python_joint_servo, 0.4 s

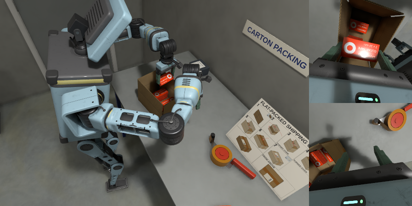R joints 106 38 -87 97 83 -94 49, 516 -204 254, 19 -9 -98, 16 -98 12, 74. L joints 104 14 -82 93 93 -98 12, 433 8 258, 0 -1 -100, -92 -38 0, 97. Torso joints 505. Base. Camera 100 -817 1066, 20 62 -76, 96 -29 2
right.servo_j([1.856, 0.661, -1.526, 1.690, 1.455, -1.644, 0.851])
right.gripper.move(0.074)
left.servo_j([1.813, 0.245, -1.434, 1.618, 1.630, -1.705, 0.204])
left.gripper.move(0.097)
torso.move(0.505)
base.move(0.000, 0.000, 0.000)

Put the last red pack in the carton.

right.servo_j([1.861, 0.857, -1.543, 1.602, 1.362, -1.582, 0.647])
left.servo_j([1.823, 0.134, -1.441, 1.495, 1.628, -1.710, 0.151])
left.gripper.move(0.095)
